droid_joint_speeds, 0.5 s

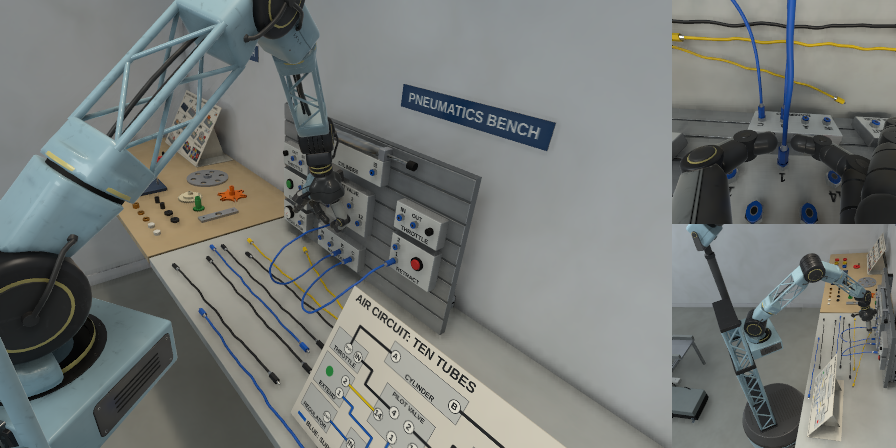R joints 25 45 21 98 -38 33 -38, 799 -158 182, 19 -12 -97, 54 84 0, 15, tips 0 -20 158, 30 125 157, 0 18 160, -30 124 157. Torso joints 602. Base. Camera -202 -471 769, 84 25 -49, 31 -95 5

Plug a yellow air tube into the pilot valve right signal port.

[0.06, 0.07, 0.34, -0.10, 0.00, 0.19, -0.65, 0.90, 0.000, 0.000, 0.000, 0.000, 0.000, 0.000, 0.000, 0.000, 0.000, 0.000, 0.000, 0.000, 0.000, 0.000, 0.000, 0.000]
